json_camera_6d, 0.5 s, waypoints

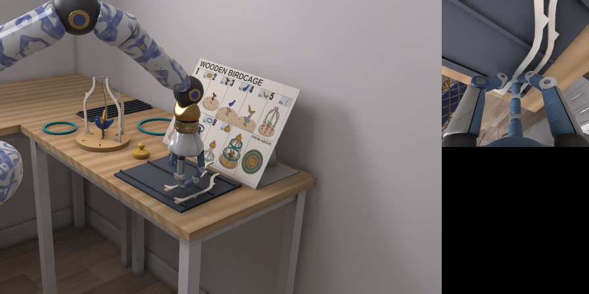R -95 94 1410, -6 92 39, 72 31 -62, 7, tips 0 -14 146, 9 6 145, -8 5 146. Base. Camera 1478, 6 -92 -38
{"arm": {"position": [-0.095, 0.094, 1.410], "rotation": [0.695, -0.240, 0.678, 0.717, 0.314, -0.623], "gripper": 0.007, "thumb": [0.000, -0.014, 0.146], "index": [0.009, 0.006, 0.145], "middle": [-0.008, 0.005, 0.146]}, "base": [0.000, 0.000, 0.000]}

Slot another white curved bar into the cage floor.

{"arm": {"position": [-0.096, 0.082, 1.407], "rotation": [0.688, -0.243, 0.684, 0.723, 0.307, -0.618], "gripper": 0.000, "thumb": [0.000, 0.004, 0.136], "index": [-0.005, -0.007, 0.133], "middle": [0.008, -0.011, 0.133]}, "base": [0.000, 0.000, 0.000]}
